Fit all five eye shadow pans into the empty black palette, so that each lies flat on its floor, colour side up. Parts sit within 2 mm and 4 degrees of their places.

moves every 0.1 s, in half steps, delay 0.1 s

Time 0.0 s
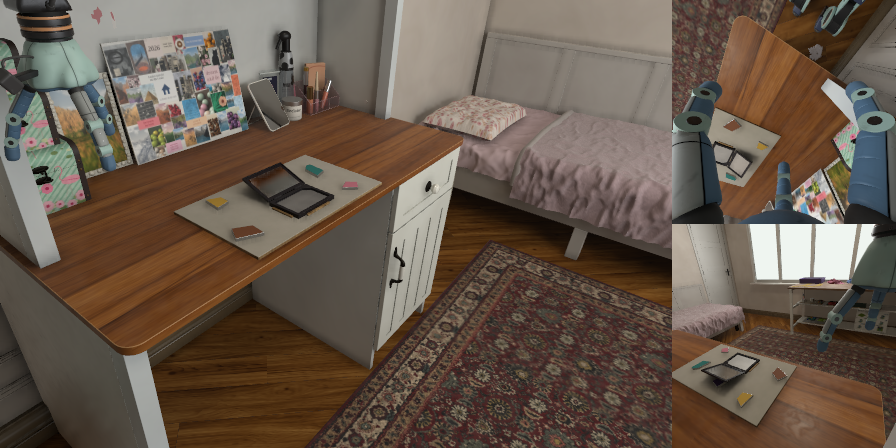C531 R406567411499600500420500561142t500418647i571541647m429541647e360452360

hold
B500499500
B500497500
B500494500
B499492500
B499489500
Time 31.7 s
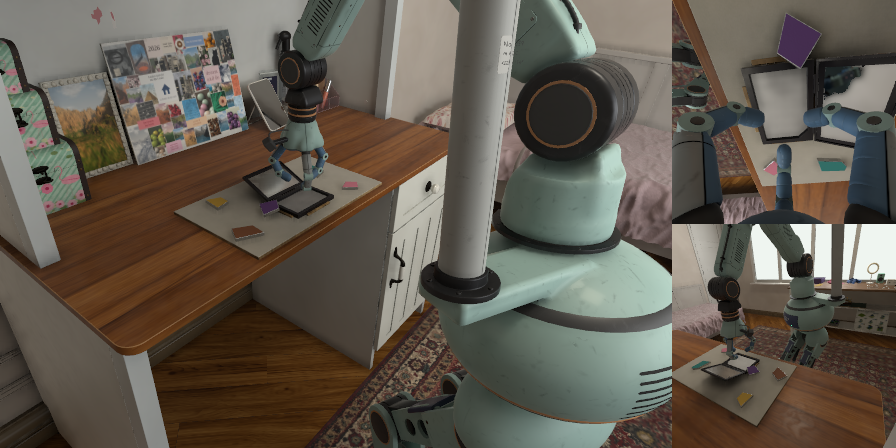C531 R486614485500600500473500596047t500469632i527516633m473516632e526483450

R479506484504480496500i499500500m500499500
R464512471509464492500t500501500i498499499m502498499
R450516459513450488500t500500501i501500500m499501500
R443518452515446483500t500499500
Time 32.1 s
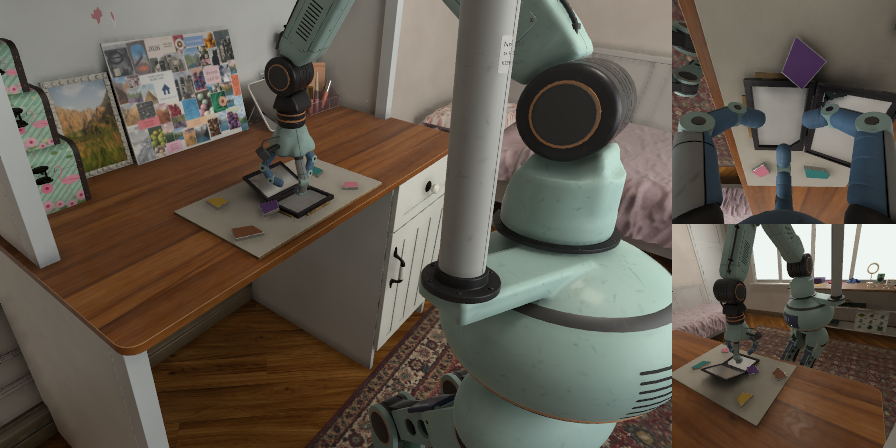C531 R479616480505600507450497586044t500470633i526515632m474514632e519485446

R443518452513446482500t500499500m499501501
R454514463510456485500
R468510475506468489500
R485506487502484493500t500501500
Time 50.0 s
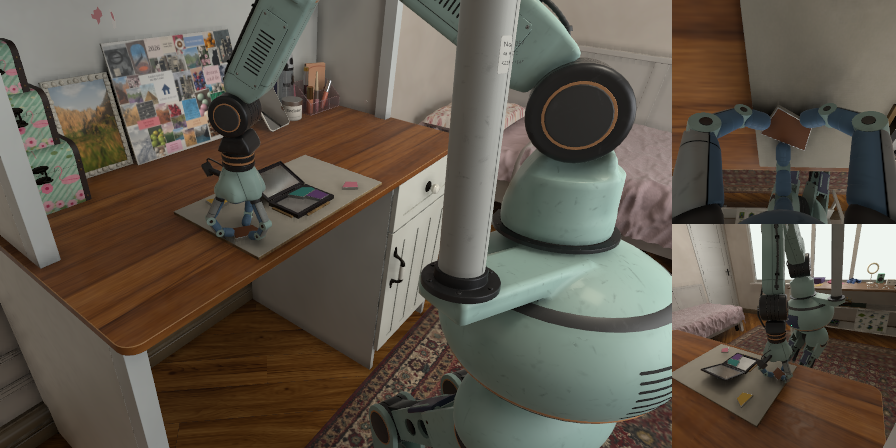C531 R458624449500600500591500541038t500475632i525512633m476513633e507490434

R532476552500476500500i493499497
R544486576500464500500
R551494586500460500500t500501500
R553500588499460499500
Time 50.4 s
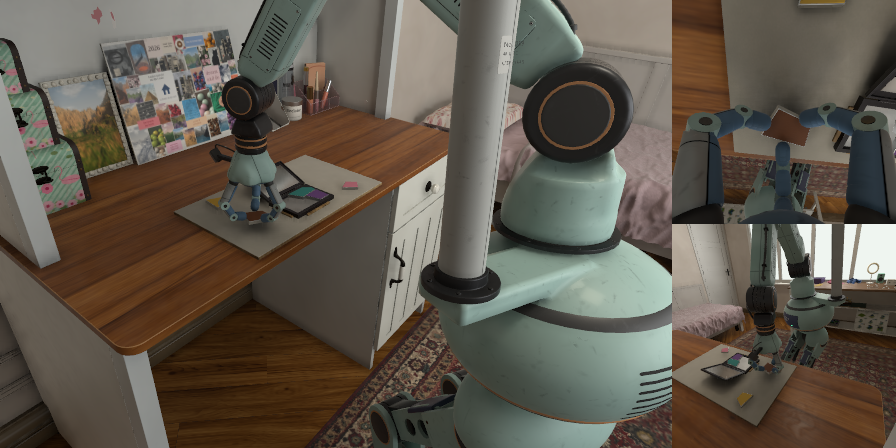C531 R466620461500600500581500558037t500476631i525512633m476512633e514487441

R551500584500460497500
R545502573501464499500
R534502556500474500500
R520504533500484500500
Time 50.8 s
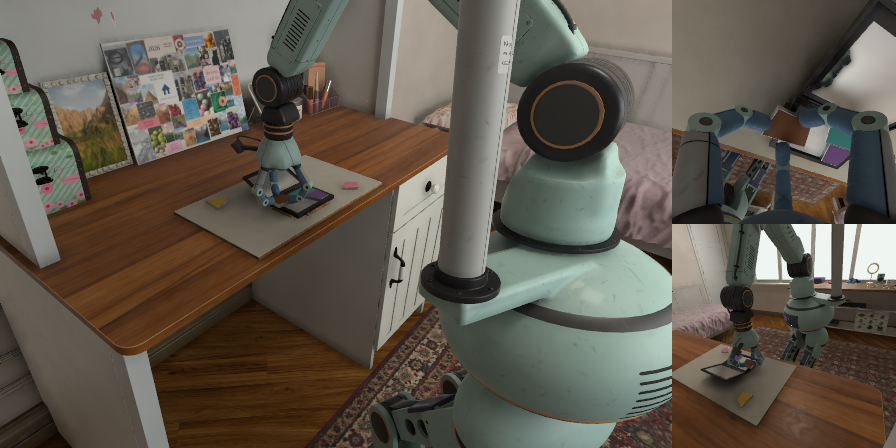C531 R476620477500600499562501578037t500476632i525512633m476512633e519488449

R508504514m507499497
Ri492499497
R500502500
hold
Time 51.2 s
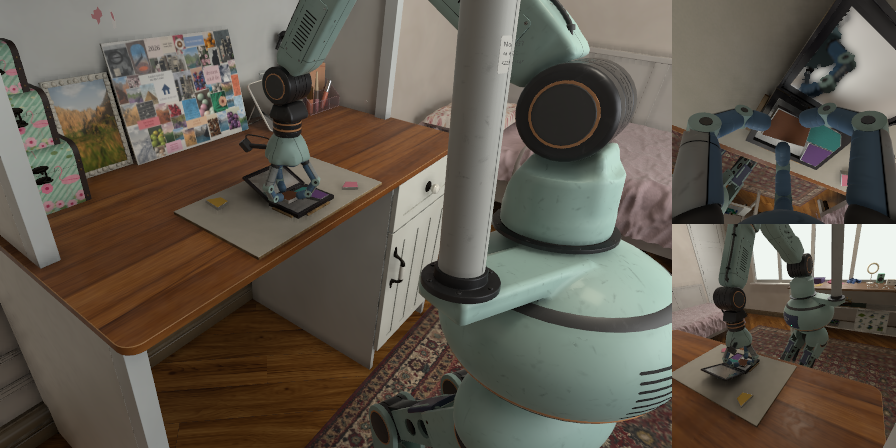C531 R478621480500600499558501581037t500476632i525512633m476512633e520489450

hold
hold
R499500499506500497500
R497500497510500496500m508498497
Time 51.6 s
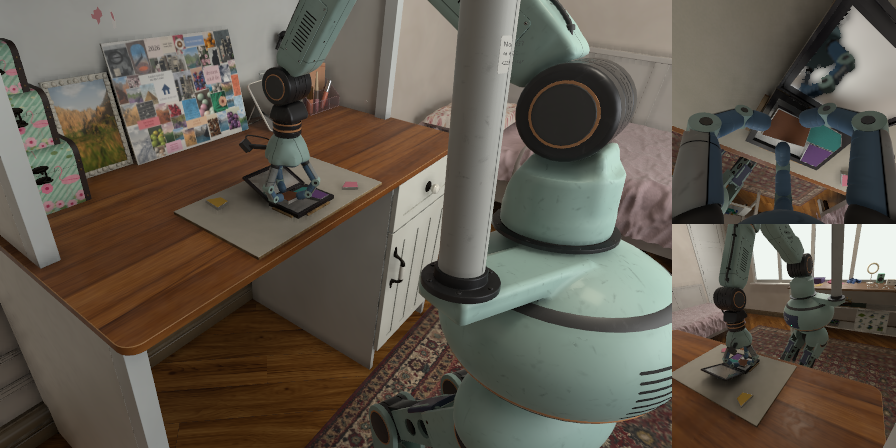C531 R478621480500600500559500581037t500476632i525513633m476512633e520489450

R499500496511500495500
R499500499510500496500
R499506499506500497500
R499510499i492499496m508499496
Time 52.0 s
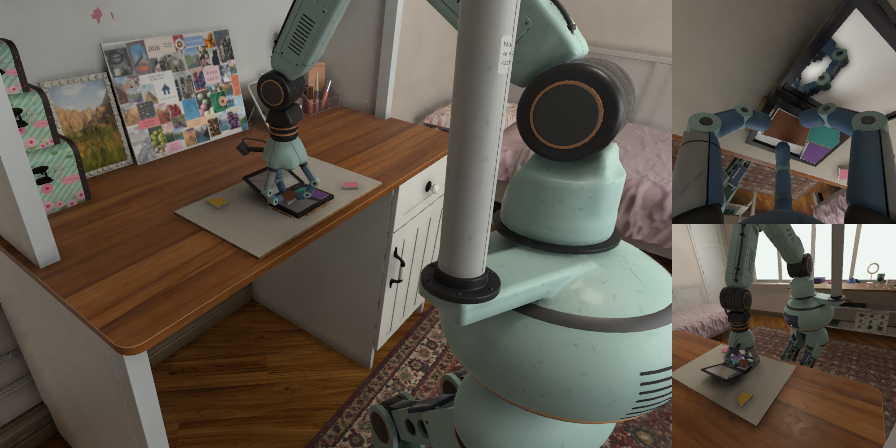C531 R478621480504600508558492581037t500476632i525513633m476512633e518489447

R500512500
R499508501
R496504501
R496502501
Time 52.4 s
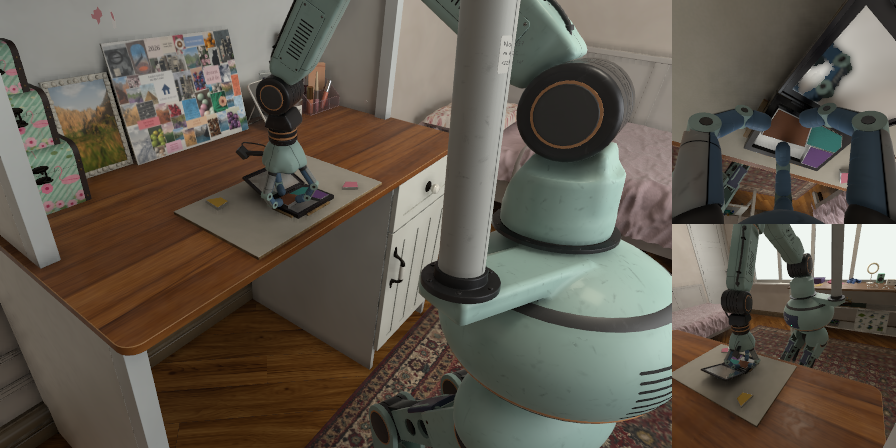C531 R478623480504600508559491581037t500476632i525513633m476513633e517490448

R496500501i492500496
Rt500500501
Rt500501499i493498497m507497497
R500500500
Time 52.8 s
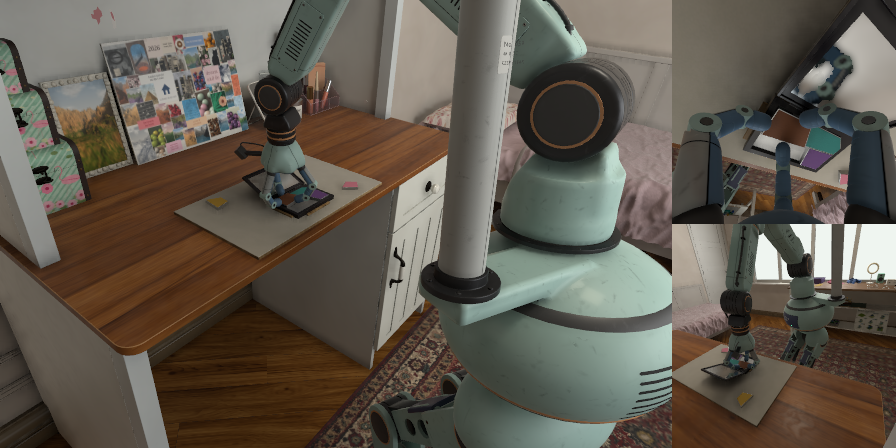C531 R477623480504600508558491581037t500476632i525513632m475513633e516490448

hold
Rt500499500i496499498m505499498
Rt500495501i500502500m501502499
Rt500493502i503503500m498503500
Rt500494501i503504500m497504500
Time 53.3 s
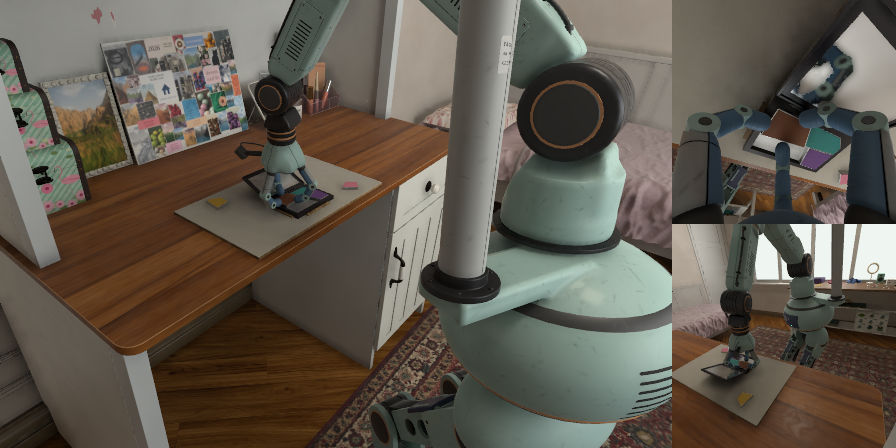C531 R477623480504600508558491581039t500473632i525513632m475513632e517490448

hold
Ri501501500m498501500
Rt500499500
R500498500
R496482498
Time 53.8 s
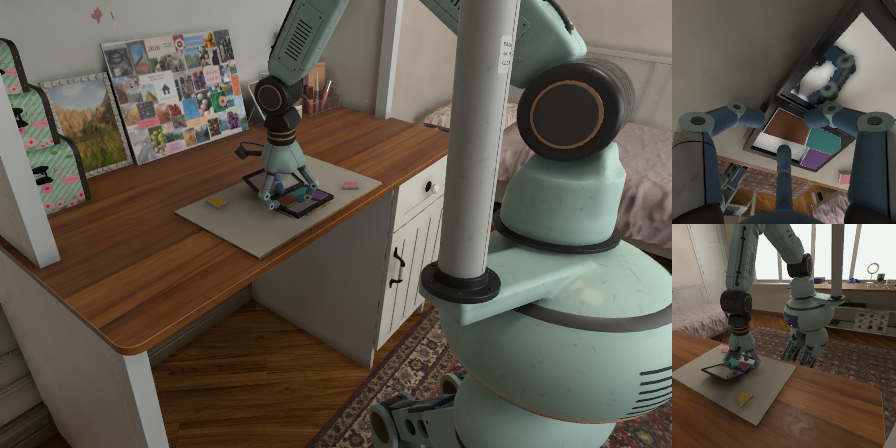C531 R477623480504600508558491581048t500468633i527516632m472516633e517490448

R484464498500502500500
R451464497497506503500
R417474496496510504500
R395488494494512503500
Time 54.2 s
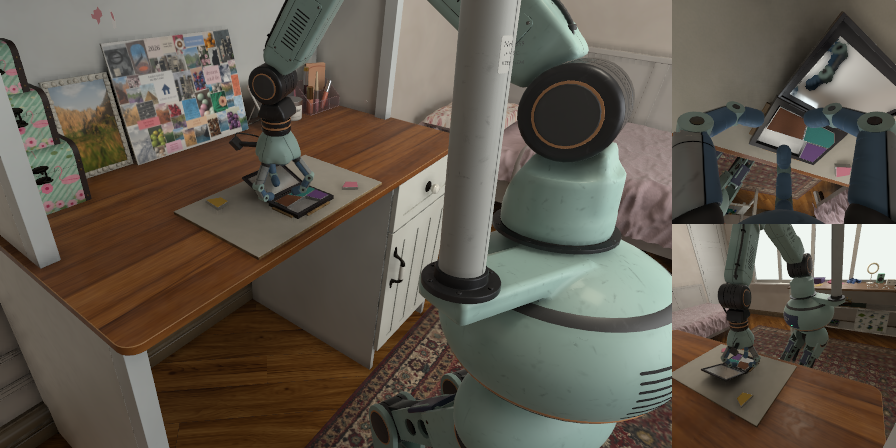C531 R472617480503600507560492580048t500468633i527516632m472516633e517488446

R388496493493512504500
R391504493493512504500
R404512494496510504500
R432524495496506504500
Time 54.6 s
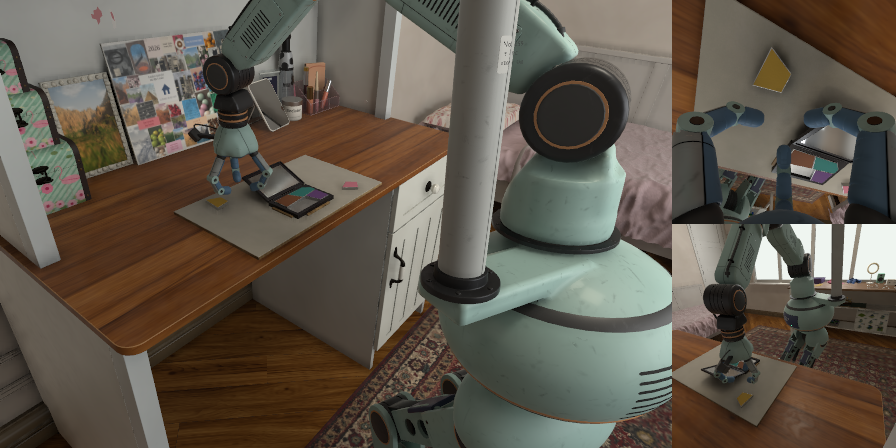C531 R447616478502600501568498573048t500468633i527516632m472516633e505503444

R466532499498504504500
R490522501500502503500
R499508499
hold
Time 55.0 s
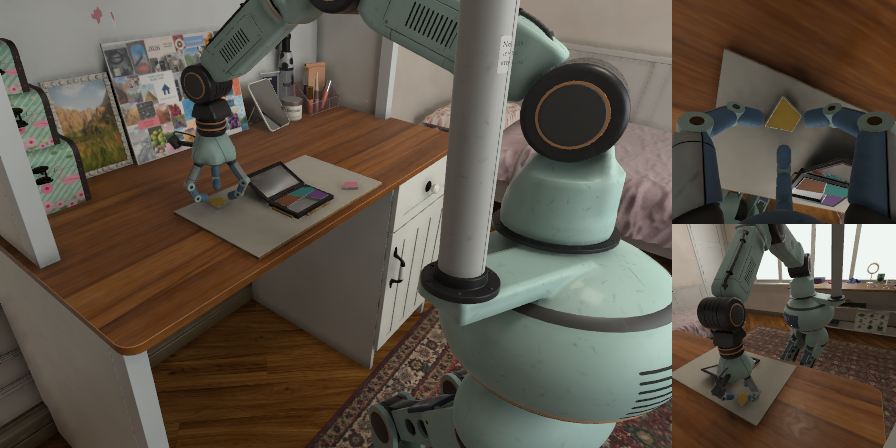C531 R440621478500600500570500572048t500468633i527516632m472516633e502509444

hold
R500508503t500504500i497498500m503498500
R500516506t500502500i497498499m503498499
R500522503t500503500i498498500m503499500
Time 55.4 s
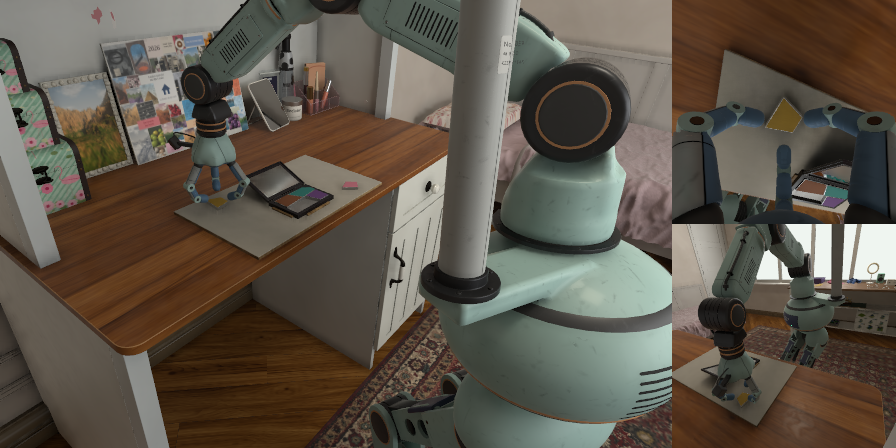C531 R439622478500600500570500572045t500470633i526515632m473515632e502511445

R500520500t500500499i498499499m502499499
Rt500501500i500500501m501500501
hold
hold
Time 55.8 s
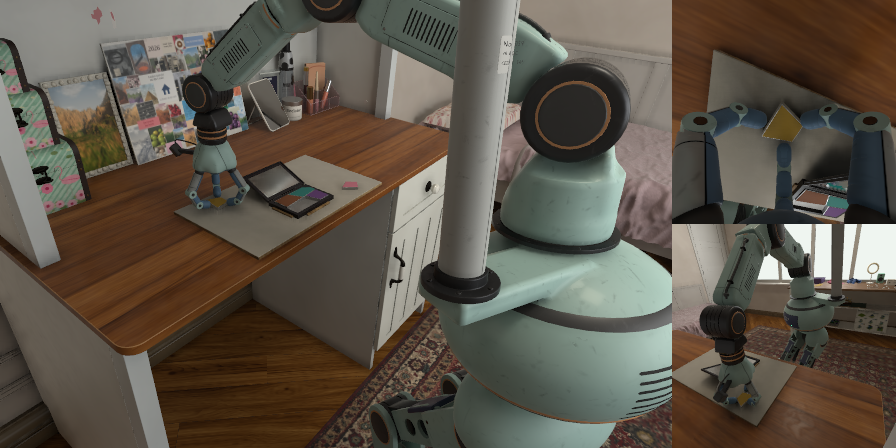C531 R439625478500600500570500572041t500471633i525514633m475514633e502512445

hold
Rt500505500i495497500m505497500
hold
Rt500504500i495497500m505497500
Rt500503500i495497500m505497500
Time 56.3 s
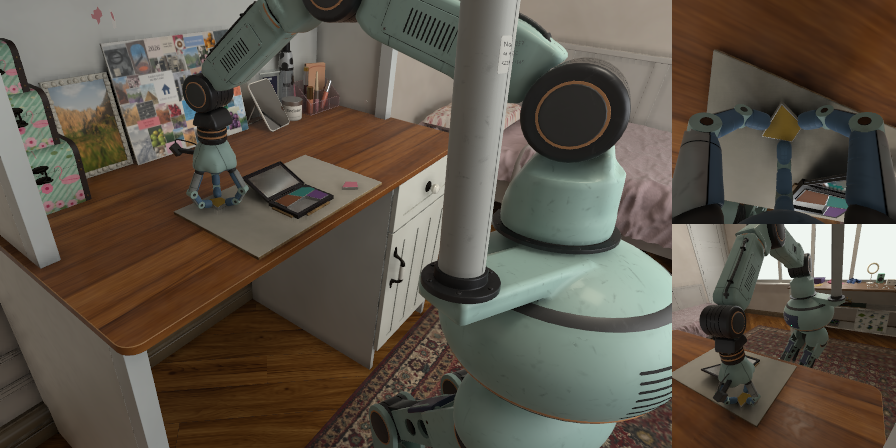C531 R439625478500600500570500572033t500476633i521512633m479512633e502512445

Rt500503500i499500500m500500499
R500502500t500499499i497499498m503498498
Rt500501498i494497496m506497496
hold
R500492500t500502499m507497497
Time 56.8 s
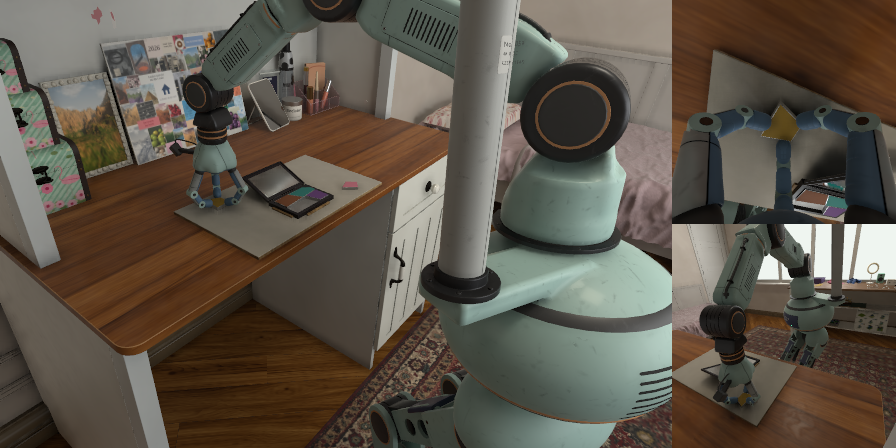C531 R439625479500600500570500572031t500476632i521511633m479511633e502512445

R503476500500498500500i493497497
R516462502500484500500
R539456504500462500500
R558464506500444500500
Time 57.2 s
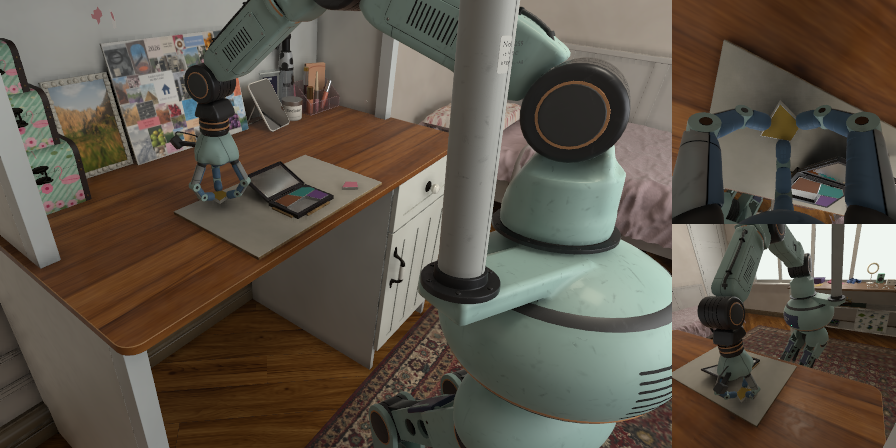C531 R443618479499600500559500581031t500476632i521511633m480511633e505504445

R571480508499432499500
R575494506500428497500
R578500506500426497500
R578500506499424499500
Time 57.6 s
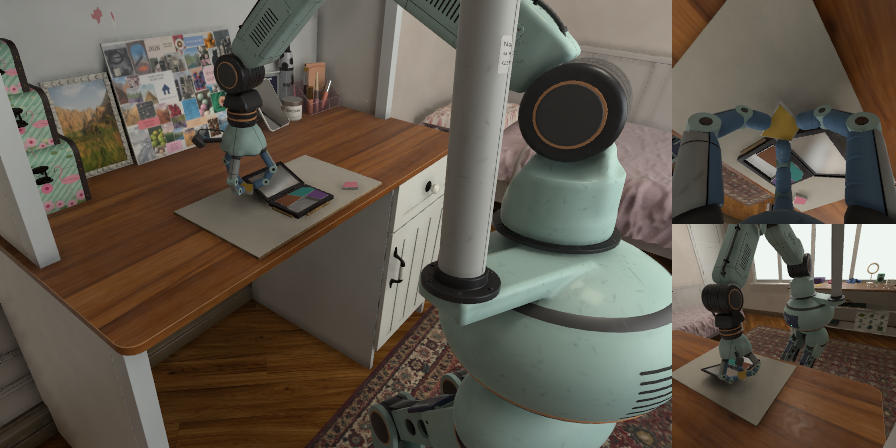C531 R459616480500600500510500599031t500476632i521511633m480511633e513494447

R575500506499426499500
R578500506500424500500
R578500506500424500500
R578500506500426500500
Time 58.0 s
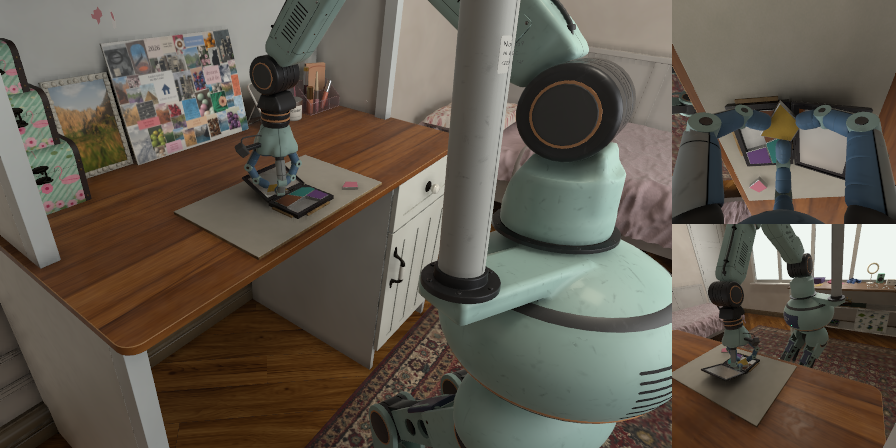C531 R476616481499600499456500590031t500476632i521511633m480511633e521486449

R572502506499428499500
R559510505500442497500
R539522504501460499500
R520524501500478500500
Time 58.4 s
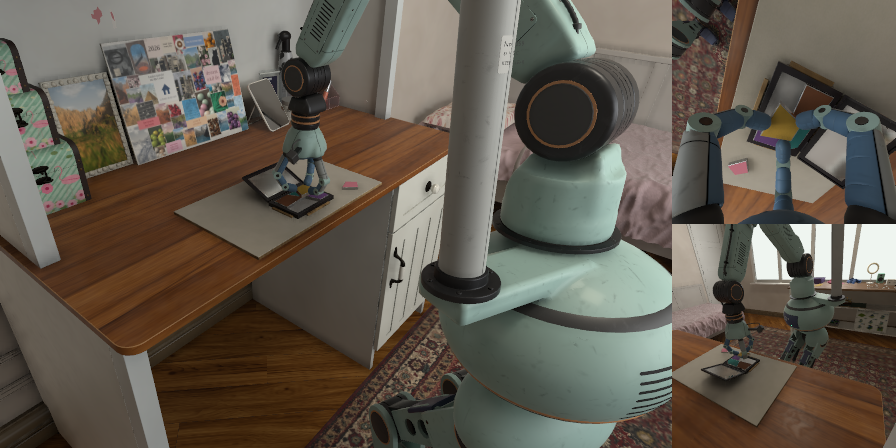C531 R488617482500600499424500565031t500476632i521511633m480511633e525483450

R507516502
hold
R500502500
hold
hold
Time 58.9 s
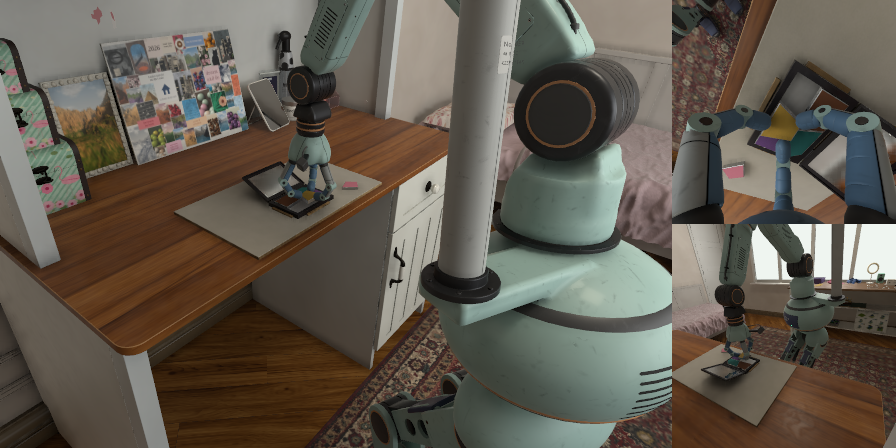C531 R490621482500600499420500560031t500476632i521511633m480511633e525485452

hold
R497504500
R496508501
R496510501
R499510501501502501500
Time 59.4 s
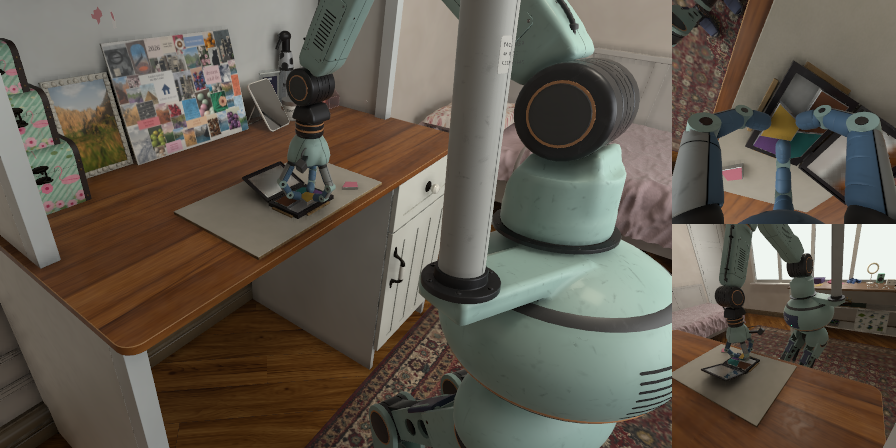C531 R489622482500600499420500561031t500476632i521511633m480511633e524486452

hold
hold
hold
R500500503i493497496m508499497
R500502503
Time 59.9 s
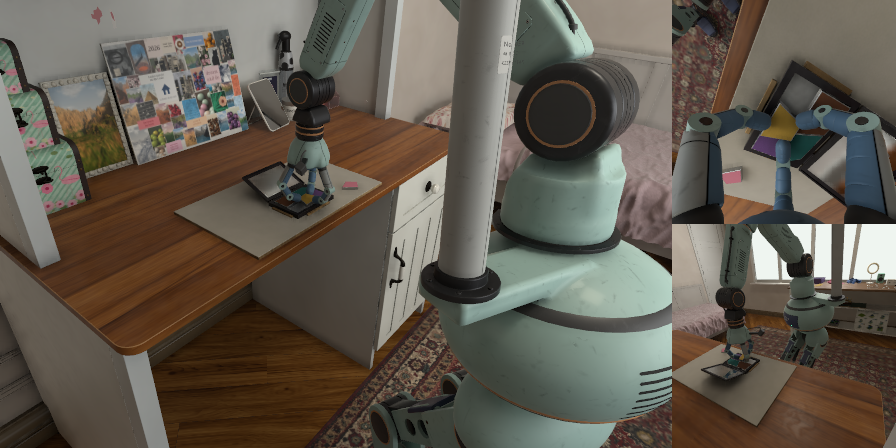C531 R489623483499600500421499561031t500476632i521511633m480511633e524487453

hold
R500504500m507498496
hold
R500502500
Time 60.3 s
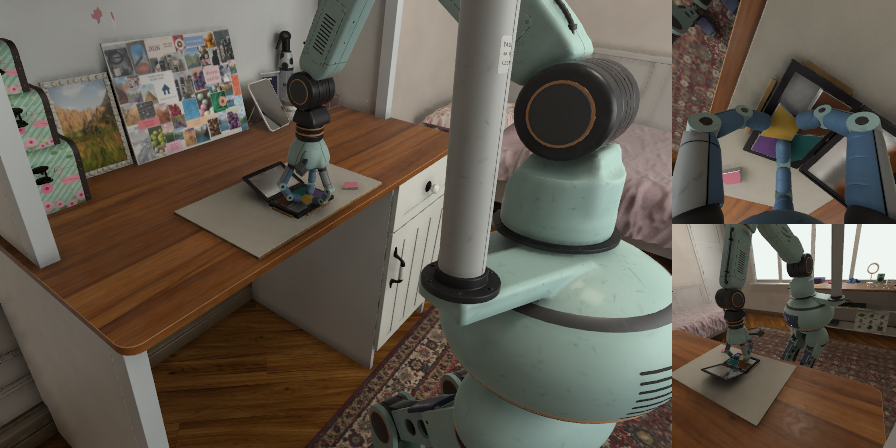C531 R489623483499600500421500561031t500476632i521511633m480511633e524487453

hold
R500500497
hold
R500500500
hold
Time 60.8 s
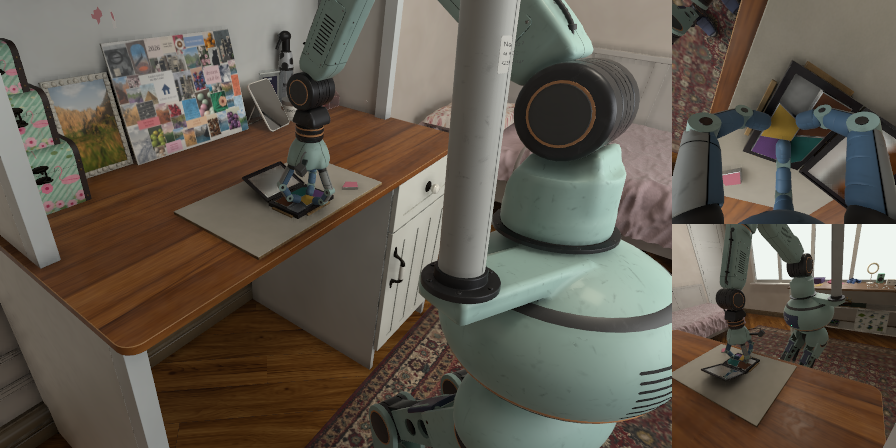C531 R489623483499600500421499561031t500476632i521511633m480511633e524487453

Rt500502499i494498497m506499497
Rt500501500i498499499m502500499
Rt500499500i501501500m499501500
Rt500496500i503502500m497502500
Rt500494500i505503500m495503500
Rt500496500m495503500
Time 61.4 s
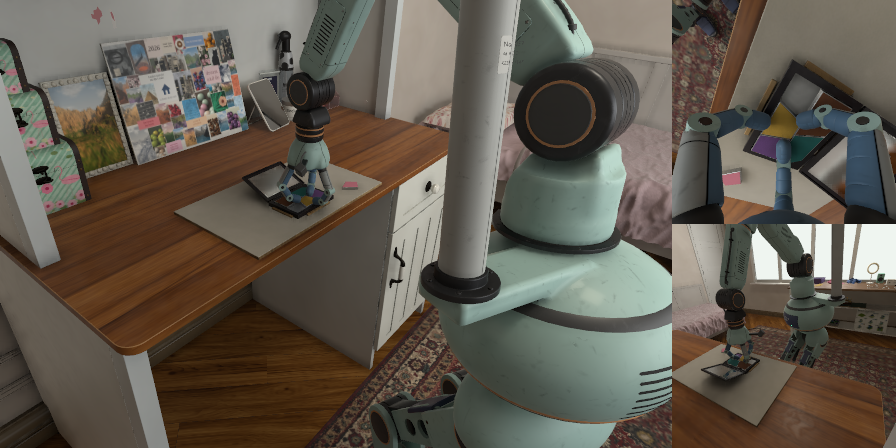C531 R489623483499600500421499561034t500474632i522511633m479512633e524487453

hold
hold
R500498500500498500500
R504488504500494500500
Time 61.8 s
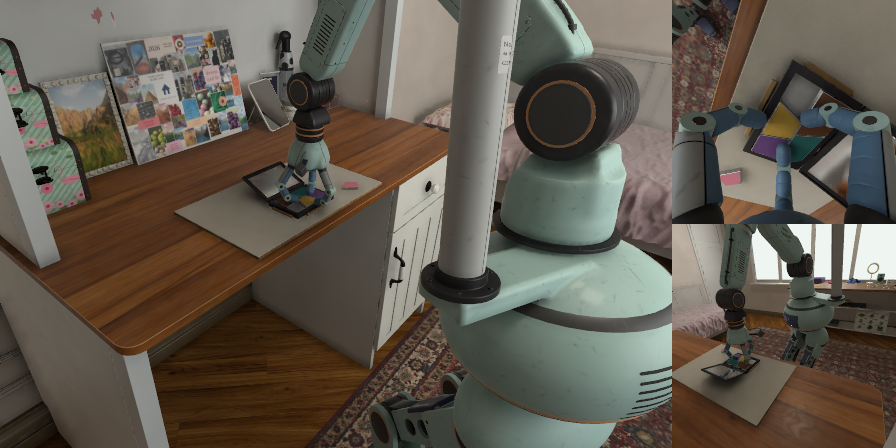C531 R489623483499600500421499561043t500470632i526514633m474514633e524487453

R510476510500488500500
R528480526501468499500i500501500
R544492541501448499500
R552498552500436500500
